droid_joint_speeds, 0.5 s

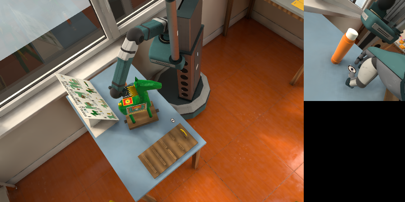R joints -77 53 83 83 -168, 178 428 726, 11 -7 -99, -37 -93 3, 19, tips 17 23 107, 17 70 108, 6 43 74. Torso joints 498. Base. Camera -455 1047 2108, 30 -38 -88, -91 -39 -14

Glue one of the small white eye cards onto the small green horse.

[0.00, 0.06, -0.03, -0.01, 0.02, 0.80, 0.000, 0.000, 0.000, 0.000, 0.000, 0.000, 0.000, 0.000, 0.000, 0.000, 0.000, 0.000, 0.000]
